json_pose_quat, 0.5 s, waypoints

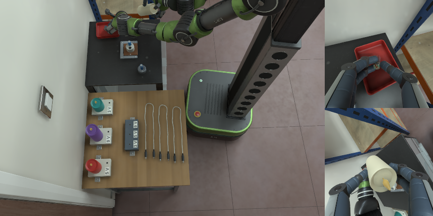R 481 -83 1049, 53 -23 -82, -75 32 -58, 44, tips 0 -31 145, 12 30 146, -12 29 146. L 700 -48 923, 65 -15 -74, -23 -97 0, 6, tips 0 11 145, 12 -11 146, -12 -13 147. Base. Camera 275 819 2139, 6 -35 -94, -99 -14 -2
{"right": {"position": [0.481, -0.083, 1.049], "rotation": [0.165, -0.527, 0.795, -0.253], "gripper": 0.044, "thumb": [0.000, -0.031, 0.145], "index": [0.012, 0.030, 0.146], "middle": [-0.012, 0.029, 0.146]}, "left": {"position": [0.700, -0.048, 0.923], "rotation": [0.041, 0.927, -0.109, 0.356], "gripper": 0.006, "thumb": [0.000, 0.011, 0.145], "index": [0.012, -0.011, 0.146], "middle": [-0.012, -0.013, 0.147]}, "base": [0.000, 0.000, 0.000]}

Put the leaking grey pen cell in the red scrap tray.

{"right": {"gripper": 0.029, "thumb": [0.000, -0.010, 0.139], "index": [0.012, 0.012, 0.141], "middle": [-0.012, 0.012, 0.141]}, "left": {"gripper": 0.028, "thumb": [0.000, 0.023, 0.145], "index": [0.012, -0.022, 0.146], "middle": [-0.012, -0.023, 0.147]}}
